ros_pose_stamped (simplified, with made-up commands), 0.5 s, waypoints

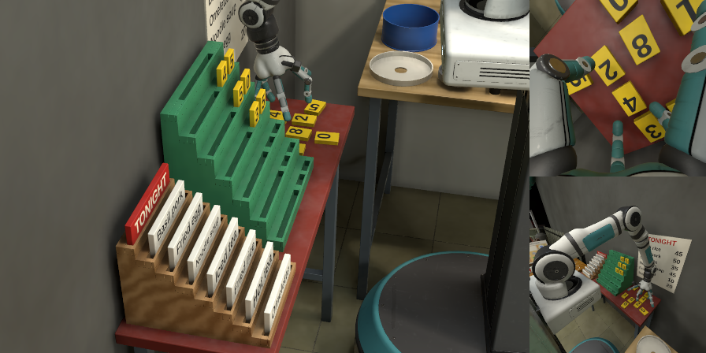R 521 -141 55, -29 3 -96, 95 -11 -29, 102, tips 0 -59 147, 113 -37 129, 34 48 146, -35 48 146, -112 -37 129. Base. Camera 287 1773 1191, 12 -81 -58, -99 -14 -1
pose: {position: {x: 0.5213, y: -0.1414, z: 0.0549}, orientation: {x: -0.740, y: -0.656, z: 0.098, w: 0.111}}
gripper: {position: 0.1021}
thumb: {thumb_x: 0.0000, thumb_y: -0.0587, thumb_z: 0.1465}
index: {index_x: 0.1126, index_y: -0.0368, index_z: 0.1291}
middle: {middle_x: 0.0344, middle_y: 0.0477, middle_z: 0.1464}
ring: {ring_x: -0.0349, ring_y: 0.0484, ring_z: 0.1461}
little: {little_x: -0.1125, little_y: -0.0369, little_z: 0.1291}
base: {forward: 0.0000, left: 0.0000, turn_left: 0.000}

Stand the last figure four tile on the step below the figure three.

pose: {position: {x: 0.5254, y: -0.1419, z: 0.0356}, orientation: {x: -0.743, y: -0.653, z: 0.098, w: 0.111}}
gripper: {position: 0.0832}
thumb: {thumb_x: 0.0000, thumb_y: -0.0476, thumb_z: 0.1465}
index: {index_x: 0.1118, index_y: -0.0361, index_z: 0.1299}
middle: {middle_x: 0.0284, middle_y: 0.0389, middle_z: 0.1464}
ring: {ring_x: -0.0284, ring_y: 0.0390, ring_z: 0.1461}
little: {little_x: -0.1120, little_y: -0.0366, little_z: 0.1295}
base: {forward: 0.0000, left: -0.0001, turn_left: 0.000}
